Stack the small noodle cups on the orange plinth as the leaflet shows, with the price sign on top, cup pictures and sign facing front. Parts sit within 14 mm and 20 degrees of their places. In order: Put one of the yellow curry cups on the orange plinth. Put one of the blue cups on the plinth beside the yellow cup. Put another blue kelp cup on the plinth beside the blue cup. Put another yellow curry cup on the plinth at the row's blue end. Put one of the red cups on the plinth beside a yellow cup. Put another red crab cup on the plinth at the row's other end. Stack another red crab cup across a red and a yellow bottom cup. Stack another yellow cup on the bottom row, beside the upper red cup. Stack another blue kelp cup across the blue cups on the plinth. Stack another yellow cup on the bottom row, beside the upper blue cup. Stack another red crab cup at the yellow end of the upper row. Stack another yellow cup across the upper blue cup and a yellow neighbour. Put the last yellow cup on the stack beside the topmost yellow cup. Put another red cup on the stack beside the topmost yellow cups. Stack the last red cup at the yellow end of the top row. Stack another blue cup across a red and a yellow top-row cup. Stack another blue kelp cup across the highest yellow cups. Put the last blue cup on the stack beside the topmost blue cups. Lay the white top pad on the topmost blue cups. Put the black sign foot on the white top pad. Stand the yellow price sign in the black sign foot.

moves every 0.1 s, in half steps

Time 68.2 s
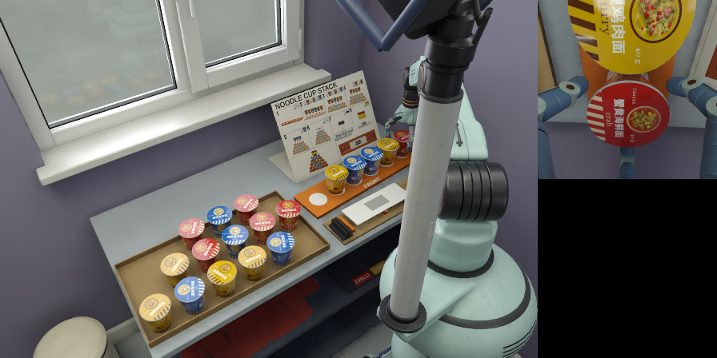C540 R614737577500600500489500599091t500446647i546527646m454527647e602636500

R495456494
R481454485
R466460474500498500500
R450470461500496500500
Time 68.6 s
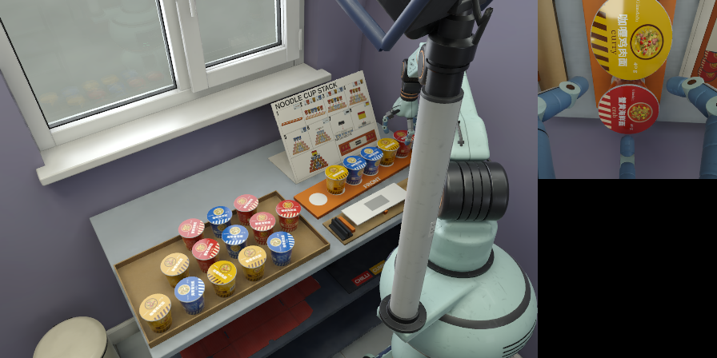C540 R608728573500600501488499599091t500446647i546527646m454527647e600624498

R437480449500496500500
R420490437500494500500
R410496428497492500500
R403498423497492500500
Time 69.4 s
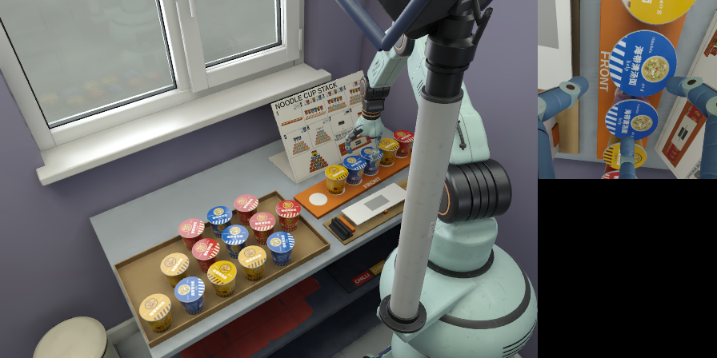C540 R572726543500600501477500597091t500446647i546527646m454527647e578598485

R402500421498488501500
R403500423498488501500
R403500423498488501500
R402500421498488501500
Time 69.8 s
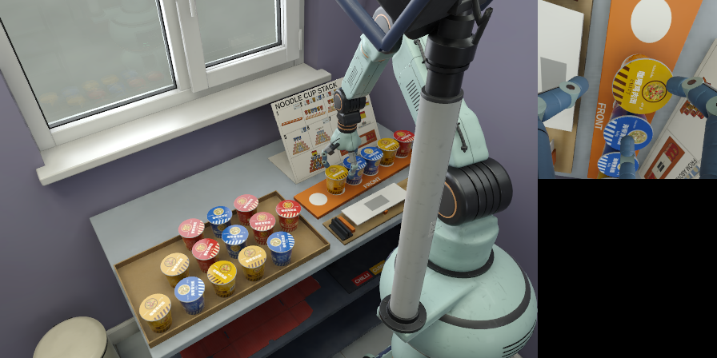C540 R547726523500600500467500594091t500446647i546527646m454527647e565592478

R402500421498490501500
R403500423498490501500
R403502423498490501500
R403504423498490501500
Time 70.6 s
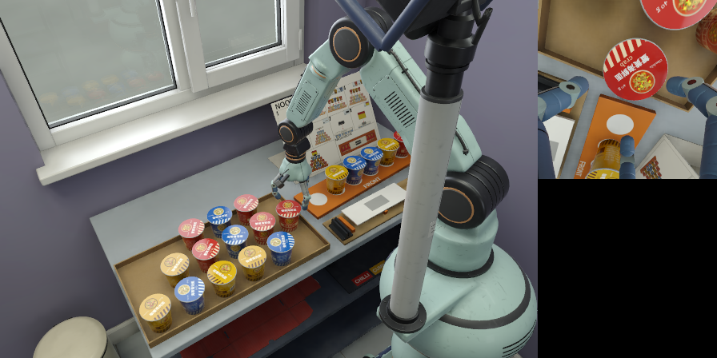C540 R507727491501600500455500589091t500446647i546527646m454527647e541590461

R457504466
R480502483
R493500495
hold
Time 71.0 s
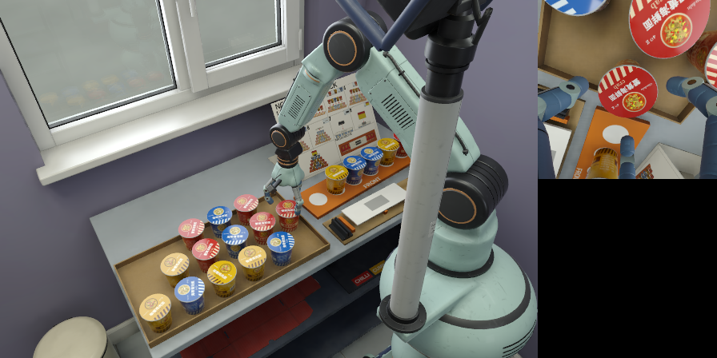C540 R503727487500600500454500589091t500446647i546527646m454527647e537590458

hold
R501520502
R501540502
R501546502
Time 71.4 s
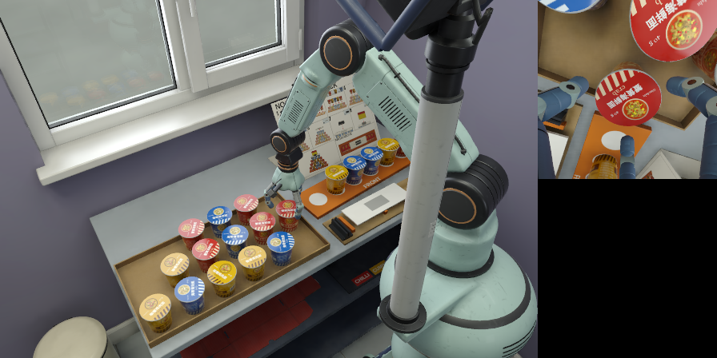C540 R503733488500600499454501589091t500446647i546527646m454527647e536593460

R500540500
R502530499
R502522499
R500512500
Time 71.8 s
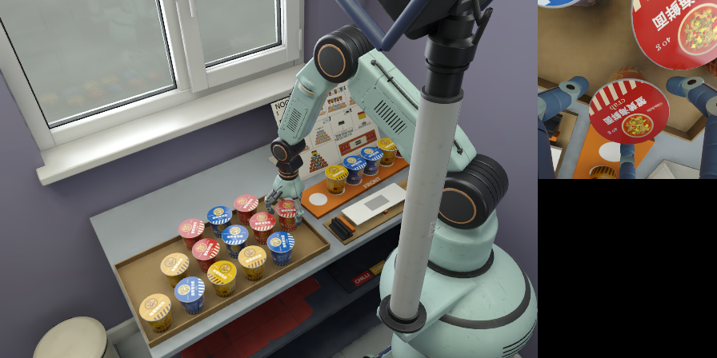C540 R504739487500600499454501589091t500446647i546527646m454527647e533598462

hold
hold
R500500500t500505500i496497500m504497500
hold
Rt500505500i496497500m504497500
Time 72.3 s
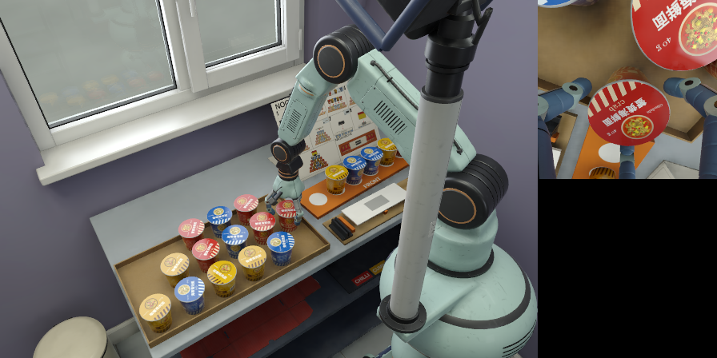C540 R503739487500600500454500589084t500450647i543525646m457525647e533599462

Rt500505500i496497500m505498500
Rt500505500i496498500m505498500
Rt500505500i496498500m505498500
Rt500505500i496498500m504497500
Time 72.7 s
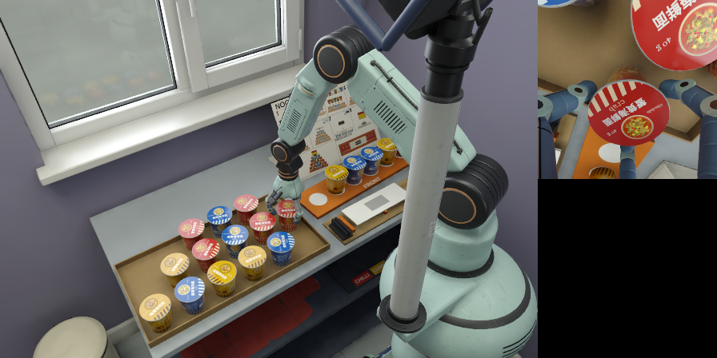C540 R503739487500600500454500589074t500456647i540523646m461522647e533599462

Rt500505500i496498500m504497500
Rt500501500i500500501m500499500
Rt500504499i495497499m505497499
Rt500507498i490494498m510495498
Rt500511498i486492497m514492497
R500496500
R501476502
R504456505500498500500
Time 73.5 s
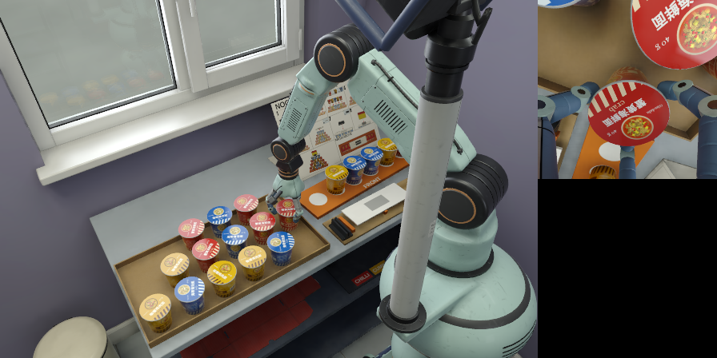C540 R503737488500600500454500589069t500459646i538522646m463521646e534597462

R515450517500494500500
R528456529500486500500
R541462544500476500500
R549470556502466499500
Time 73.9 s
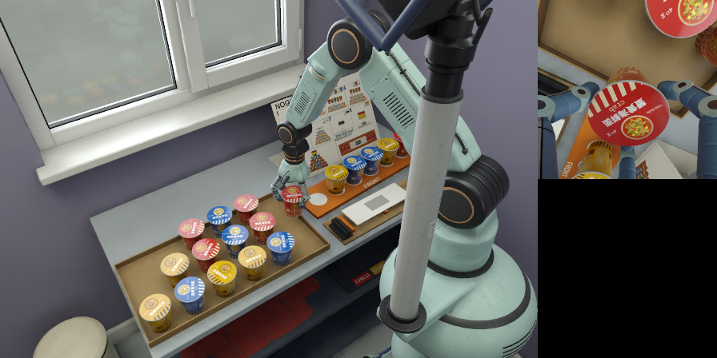C540 R509727494499600500445500583069t500459646i538522646m463521646e541590462

R561478566502456499500
R568484574502450499500
R562496568500456497500
R553508557499464498500
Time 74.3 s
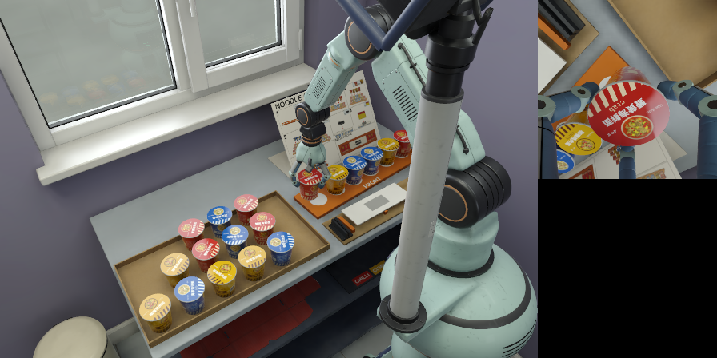C540 R523724509500600500420500560069t500459646i538522646m463521646e550589468

R534522539500478500500
R520528523502490499500
R509520511
hold
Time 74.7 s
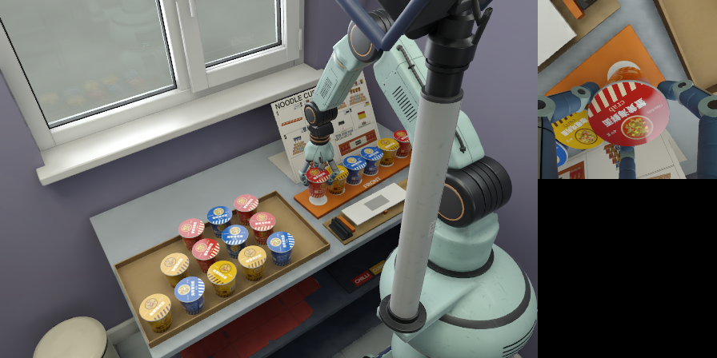C540 R528729515500600500414500551069t500459646i538522646m463521646e552594473

hold
hold
hold
R502520499
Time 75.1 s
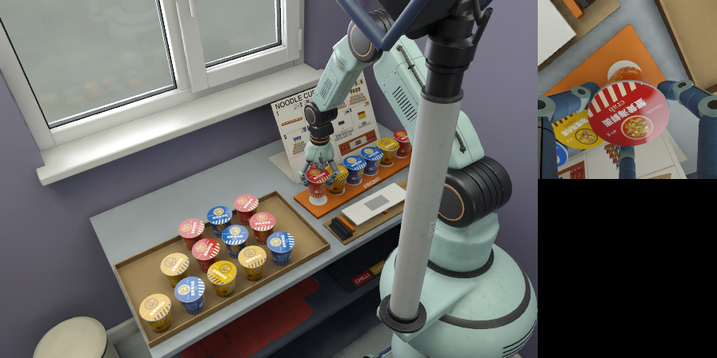C540 R528729515500600500414500551069t500459646i538522646m463521646e552594473

R503538497
R502538499
R500526500
R500516500
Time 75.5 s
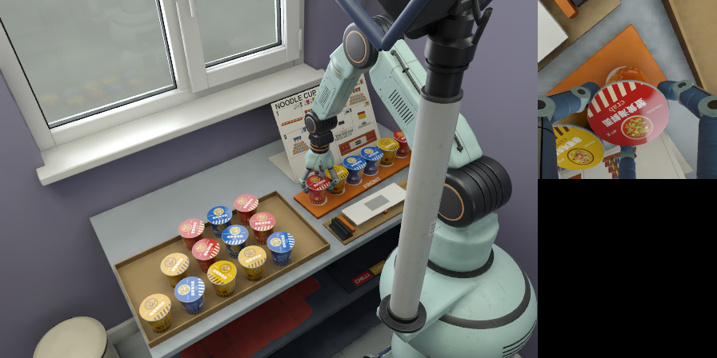C540 R528737514500600500414500551069t500459646i538522646m463521646e551599476

R500510500
hold
R500502500
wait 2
Rt500505499i494496499m507497499
Rt500499500i499500500m501500500
Rt500498500i502501500m498501500
Rt500496500i503502500m496502500
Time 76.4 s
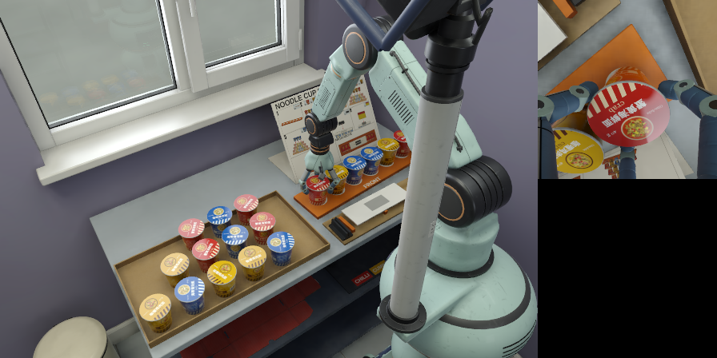C540 R528738514500600500414500551072t500457646i539523646m462522646e550599477

Rt500489500i509505500m491505500
Rt500489500i509505500m491505500
Rt500492500i505503500m494504500
Rt500498500
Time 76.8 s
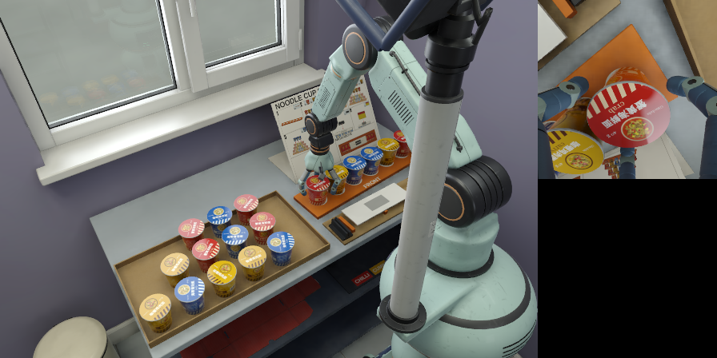C540 R528738514500600500414500551091t500446647i547527646m454527646e550600477

R498488501
R497464500
R486450496500496500500
R469452490500490500500
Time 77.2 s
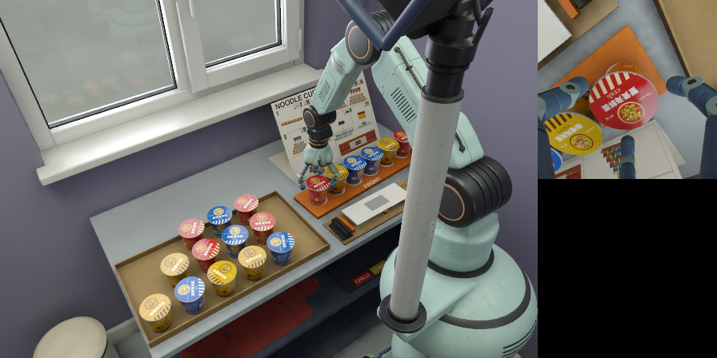C540 R526730514500600500413500549091t500447647i547527646m454527646e551595474

R447464482500484500500
R428480476500474500500
R408492471500462500500
R390500466500448500500
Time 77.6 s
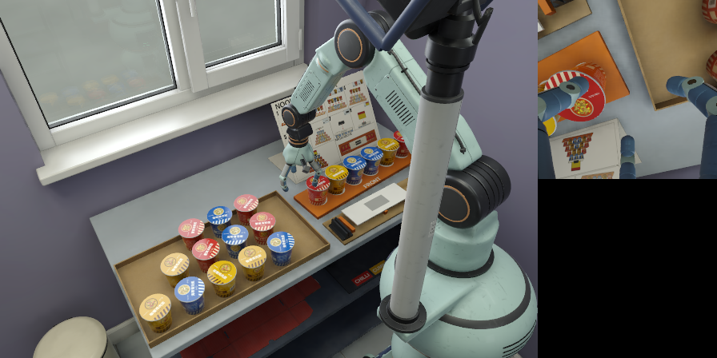C540 R509726508500600500404500527091t500447647i547527646m454527646e544594468

R382504463499440498500
R375506461500438500500
R382506463498442501500
R392506465498452501500
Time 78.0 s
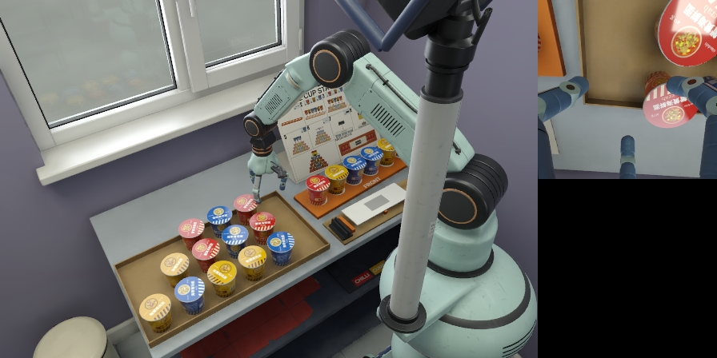C540 R482727500501600500402501482091t500447647i547527646m454527646e531601462

R411506472501466502500
R435504480501478502500
R460502487500488503500
R485502495
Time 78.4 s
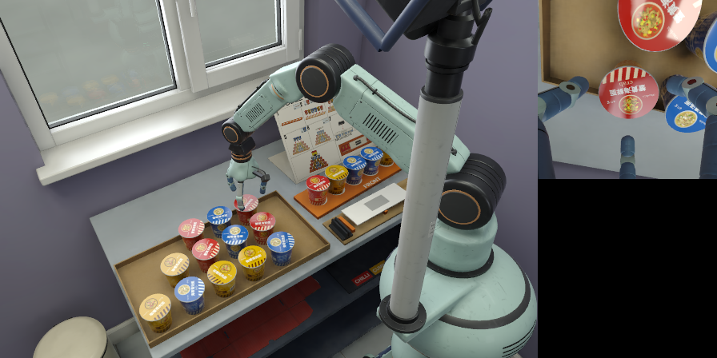C540 R470728496500600500405500467091t500447647i547527646m454527646e523607459

R497500500500498500500
hold
hold
R501520502
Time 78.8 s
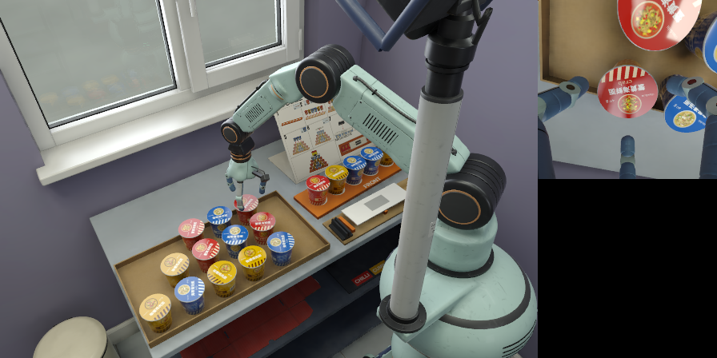C540 R470728496500600500406500467091t500447647i547527646m454527646e523608458

R501540502
R501544502
R498538501
R500530500
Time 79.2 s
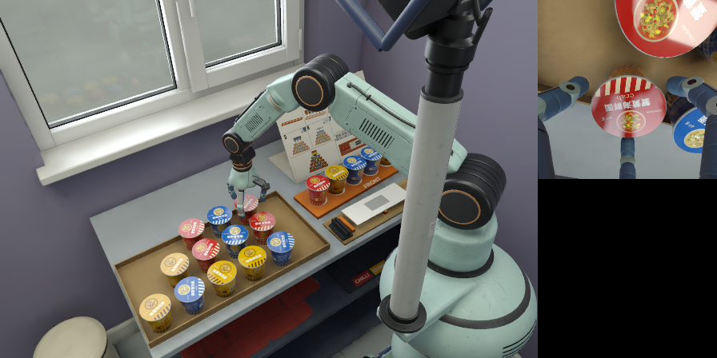C540 R470737496500600500406500467091t500447647i547527646m454527646e521614460

R500522500
R500512500
R500504500
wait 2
Rt500505500i495497500m504497500
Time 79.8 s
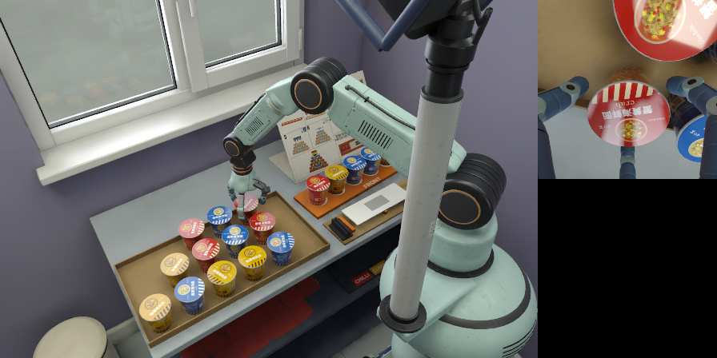C540 R470740496500600500406500467091t500447647i547527646m454527646e520616461

hold
Rt500505500m504497500
Rt500505500i496497500m504497500
Rt500505500i496497500m504497500
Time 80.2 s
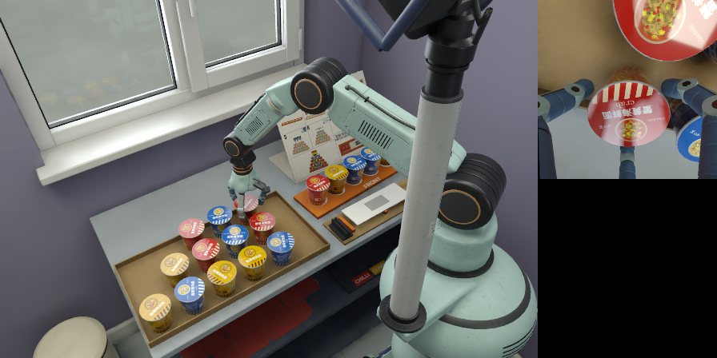C540 R470740496500600500406500467079t500453647i541524646m459524646e520616461

Rt500505500i496498500m504498500
Rt500505500i496498500m504498500
Rt500505500i496498500m504498500
Rt500501500i500501500m501500500
Rt500503499i495497499m505497499
Rt500507498i490494498m510494498
Rt500511498i486492497m514492497
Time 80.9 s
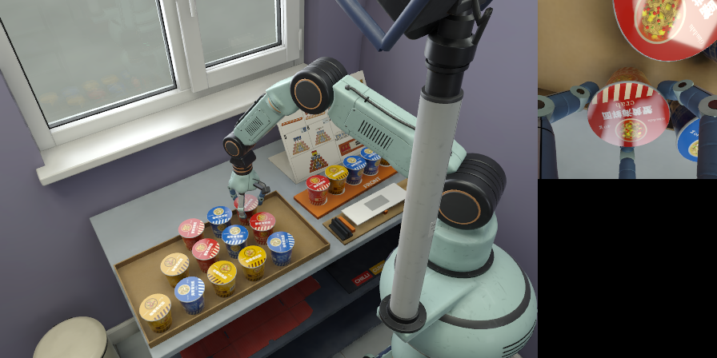C540 R470740496500600500406500467070t500458646i538522646m462522646e520616461

R501486502
R504464502
R514448504500502500500t500509498
R531444510500504500500
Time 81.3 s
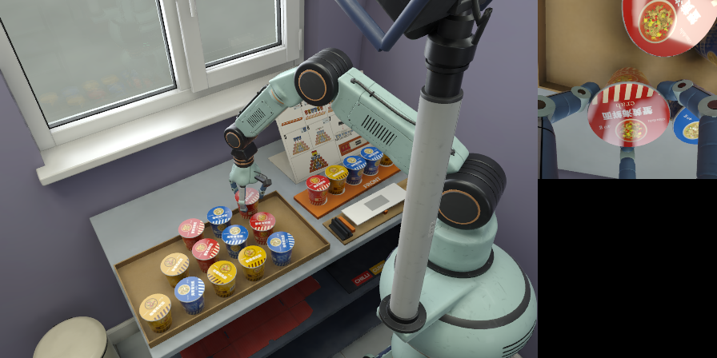C540 R472731497500600500405500468069t500459646i537522646m463521646e523610460

R548448519500506500500
R564452524500510500500
R579456529500514500500
R595458536499518498500
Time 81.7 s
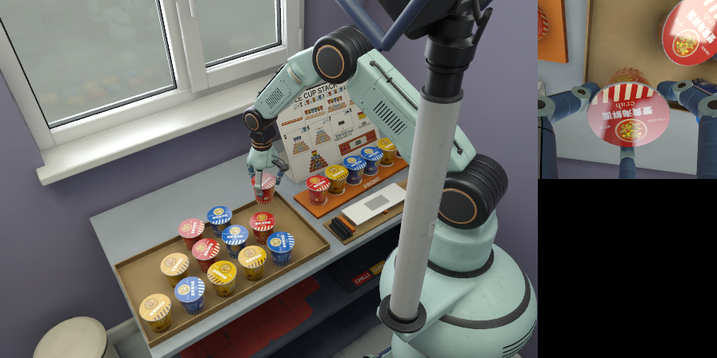C540 R487721503499600501403500476069t500459646i537522646m463521646e532598461

R608458541499522498500
R614462541499524498500
R615466540499524498500
R615472543499524498500
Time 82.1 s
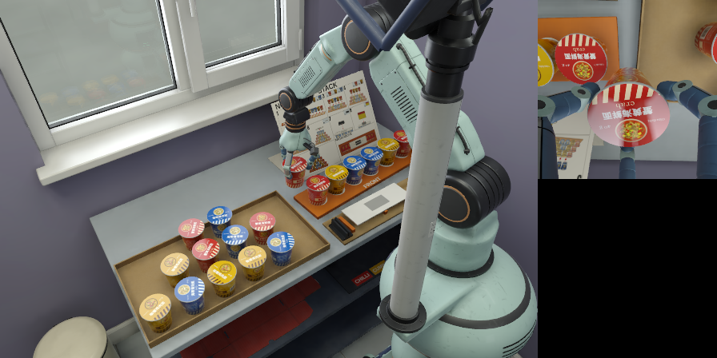C540 R513713512499600500400499494069t500459646i537522646m463521646e547588464

R612478543502524499500
R602486538502520499500
R586490531499514498500
R564494524499508498500
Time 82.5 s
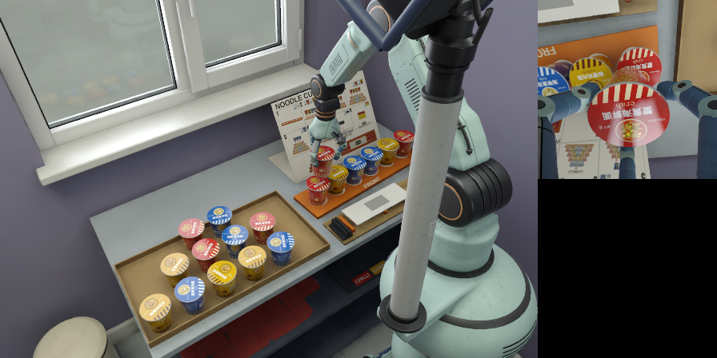C540 R533710520499600500400499508069t500459646i537522646m463521646e559583467

R540496515500504497500
hold
hold
hold
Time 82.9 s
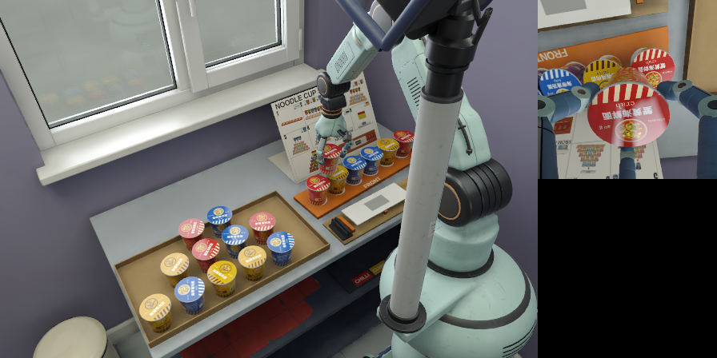C540 R537710521500600500400500509069t500459646i537522646m463521646e562583468

hold
hold
R500520503499500498500
R498538504496500498500
R498536504
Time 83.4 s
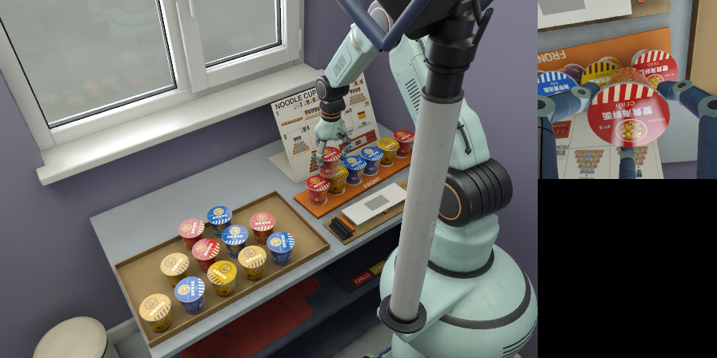C540 R537714521501600498400501509069t500459646i537522646m463521646e560586470

R498526501
R500518497
R500510500
R500504500
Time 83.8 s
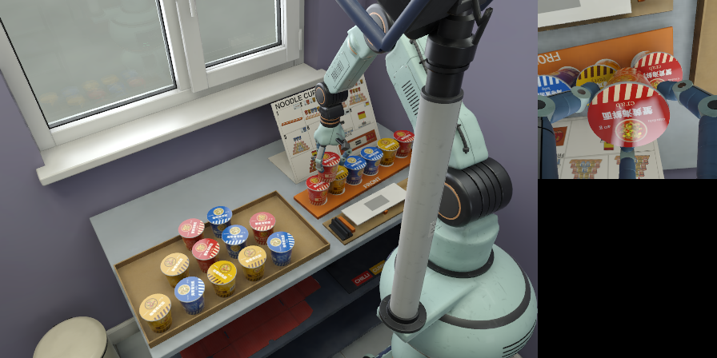C540 R537718521501600498400501509069t500459646i537522646m463521646e559588472

hold
R500502500
hold
Rt500507499i491494499m509495499
Rt500502500i497498500m503498500
Rt500499500i501501500m499501500
Rt500497500i502502500m497502500
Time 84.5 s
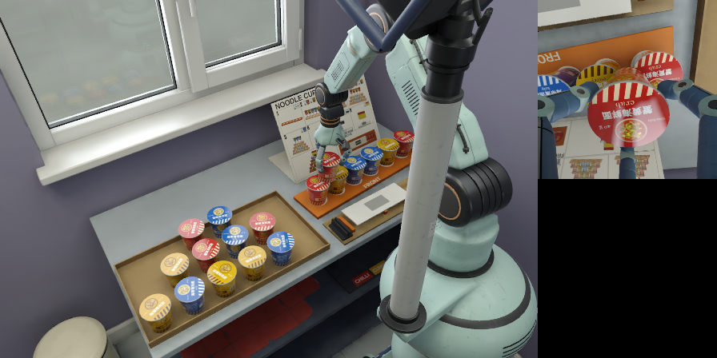C540 R537718521501600498400501509071t500457646i539522646m462522646e559588472

Rt500495500i504503500m496503500
Rt500488500i509506500m490505500
Rt500490500i507504500m493504500
Rt500494500
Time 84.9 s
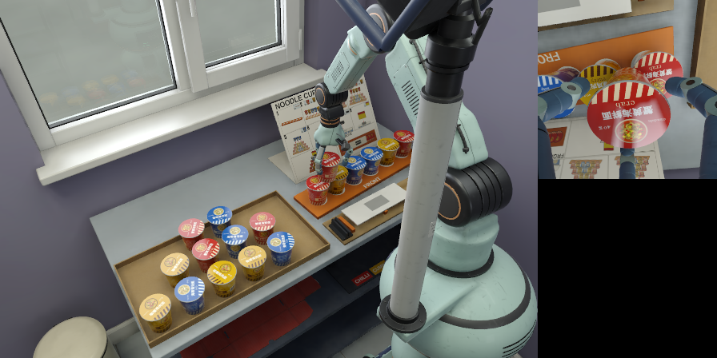C540 R537718521501600498400501509090t500447647i546527647m454526646e559588472

Ri501500500
hold
R500496500
R500474500
R499450498
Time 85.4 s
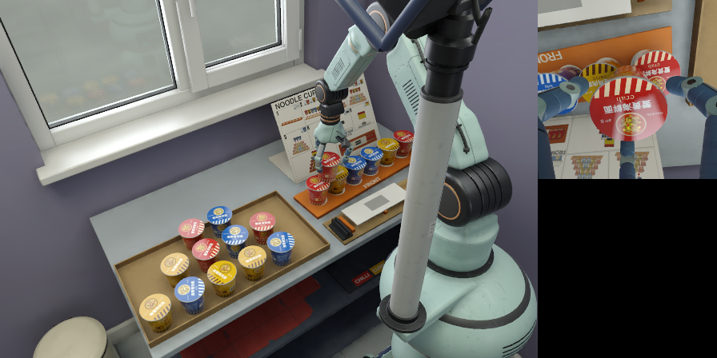C540 R536716521501600498400501509091t500447647i546527646m454527646e560587471

R492442491
R480452480500502500500
R456472459500506500500
R435492438500510500500
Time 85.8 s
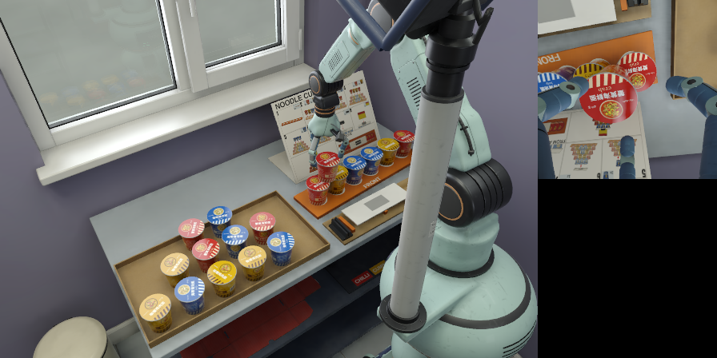C540 R529706515501600499401501512091t500447647i546527646m454527646e560581464

R420504421500512500500
R412508415500514500500
R411510413498516501500
R409514412498516501500
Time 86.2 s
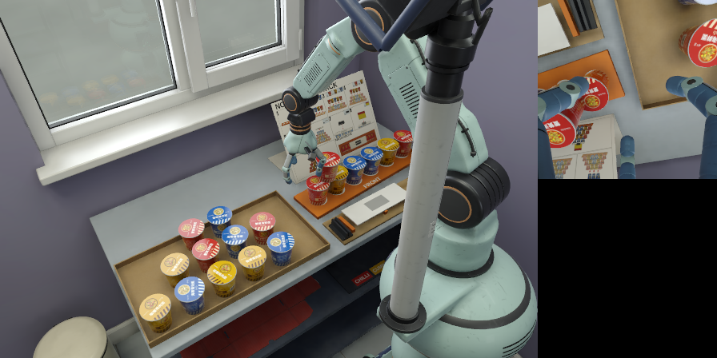C540 R510708496501600499403502523091t500447647i546527646m454527646e550579456

R412518412498518501500
R411518413500520503500
R411518413500520503500
R411518413498520501500
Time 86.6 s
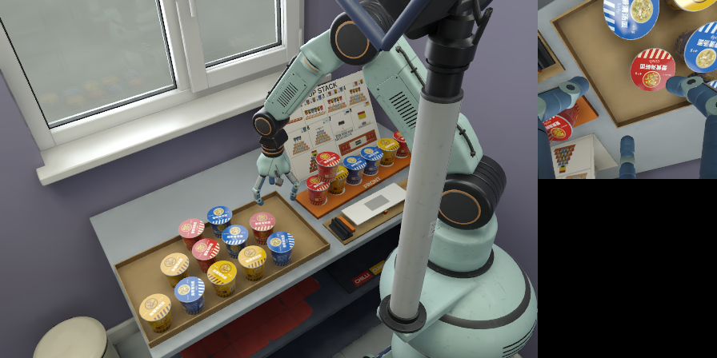C540 R491712476501600499407501537091t500447647i546527646m454527646e539582448

R411520413498520501500
R411520413500522503500
R411518413500522503500
R411518413498522501500
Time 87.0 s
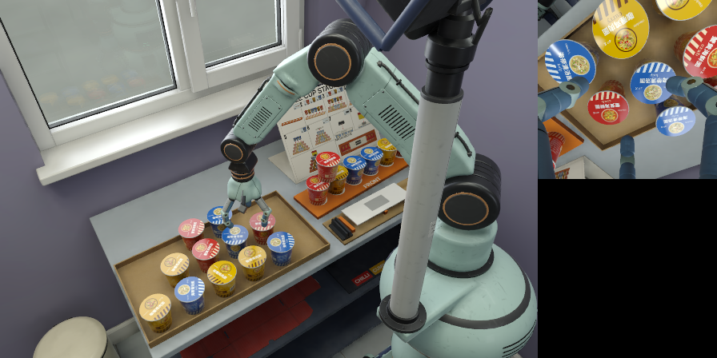C540 R471716457501600500415501552091t500447647i546527646m454527646e527587439

R411520413498522501500
R411520413500520503500
R409518412500520503500
R412518415500520503500
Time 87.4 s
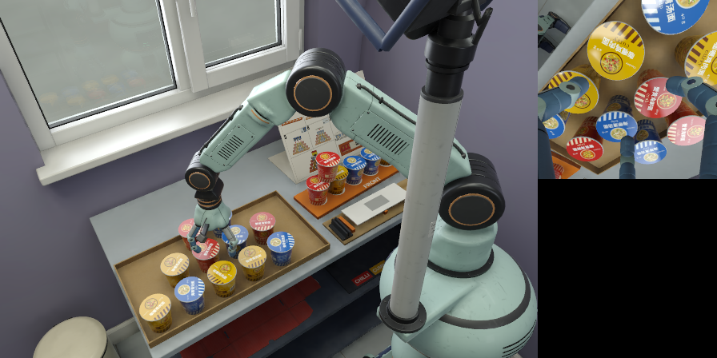C540 R451720438501600500424501565091t500447647i546527646m454527646e515597428

R412518415500518503500
R411520413498518501500
R411520413498516501500
R412518415500514503500
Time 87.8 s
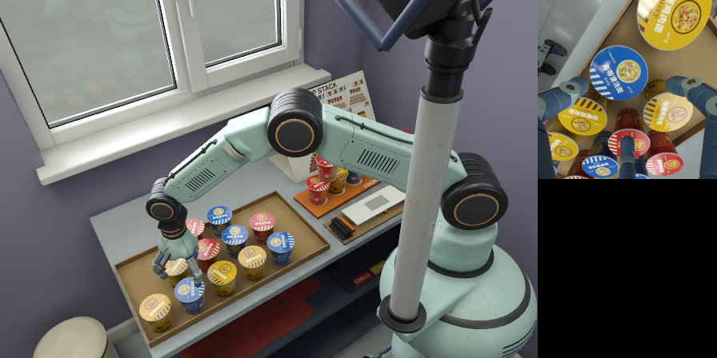C540 R432724418501600500434501575091t500447647i546527646m454527646e505611417

R417518421500512503500
R426516432500510503500
R444512448500508503500
R461508465
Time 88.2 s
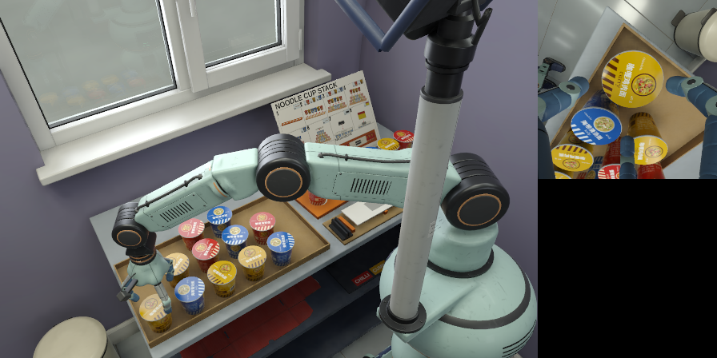C540 R418727404500600500439500579091t500447647i546527646m454527646e498630408

R480504480500502500500
R493502495
hold
hold
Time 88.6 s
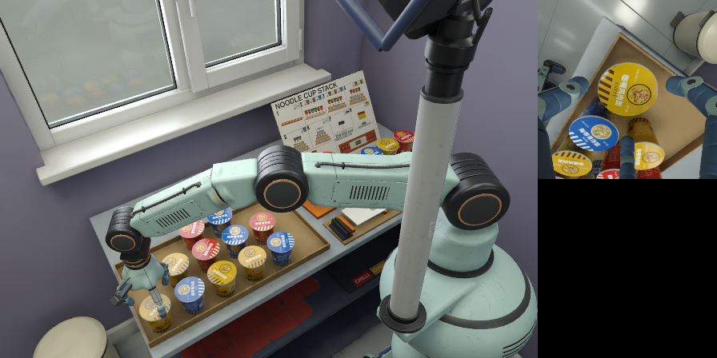C540 R416728403501600500440500580091t500447647i546527646m454527646e497636406

R500522500
R499542498
R499548498
R499540498
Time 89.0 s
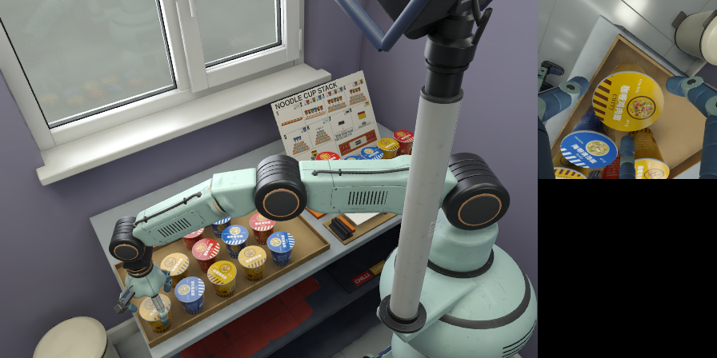C540 R416736403501600500440500580091t500447647i546527647m454527646e497641406

R500532500
R500524500
R498514501
hold
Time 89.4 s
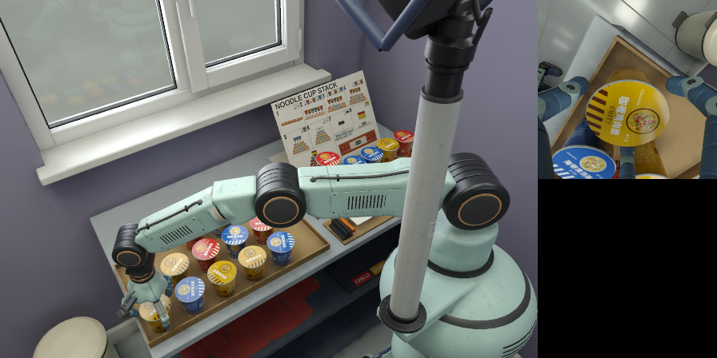C540 R416740403500600500440500580091t500447647i546527646m454527646e496646406

hold
hold
Rt500505500i495498500m505497500
hold
Rt500505500i496498500
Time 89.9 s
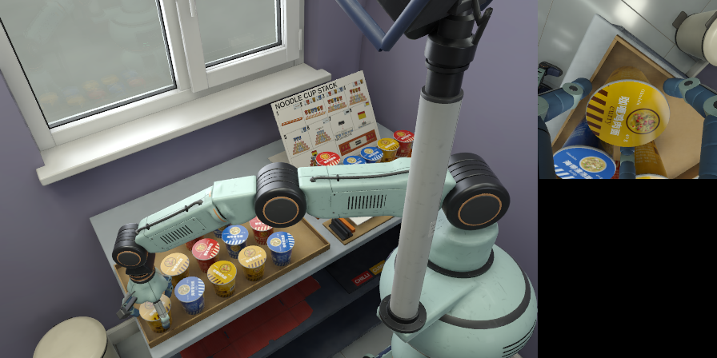C540 R416740403500600500440500580083t500451647i543525647m457525646e496646406

Rt500505500i496497500m504497500
Rt500505500i496497500m504497500
Rt500505500i496497500m504498500
Rt500505500i496498500m504498500
Rt500501500i496498500m504498500
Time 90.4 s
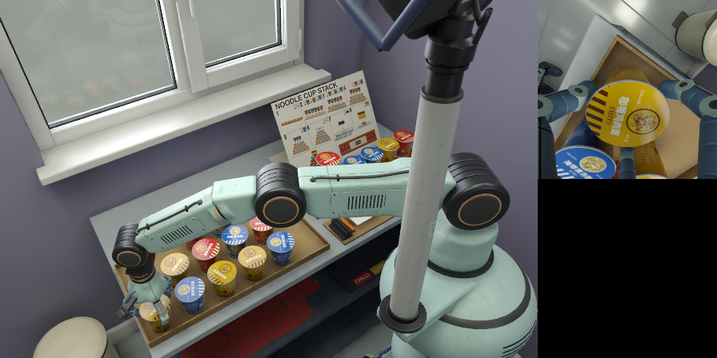C540 R416740403500600500440500580072t500456647i539523647m462522646e496646406

Rt500499500i500501500m504498500
Rt500503500i497498500m503498500
Rt500508499i492495499m507496499
Rt500512498i486492497m512493498
R500484500i486491497m512493497
R500458500m512493497
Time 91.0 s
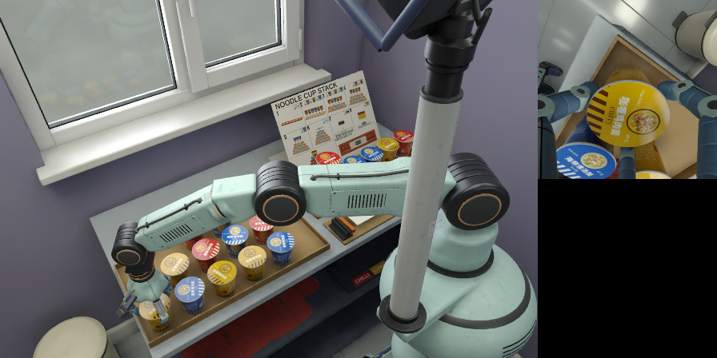C540 R416738403500600500440500580069t500458647i537522647m464521646e497645406

R500434500
R500418500
R505420503
R515434514500500500500
